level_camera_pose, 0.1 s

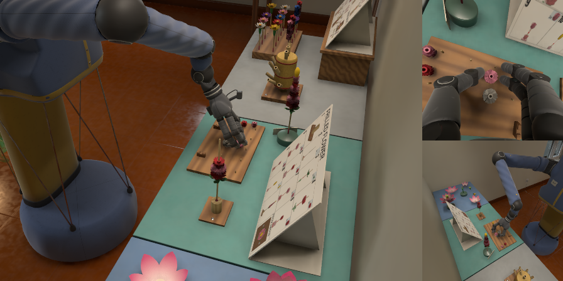R 109 932 1195, 50 82 -28, -16 -22 -96, 32, tips 0 -28 177, 15 27 178, -15 26 178. Camera 981, 0 62 79, 100 -1 0
R527733549550582472484478404032t500500500i500500500m500500500

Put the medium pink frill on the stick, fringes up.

R527735549550582472484478404032i500501500m500501500
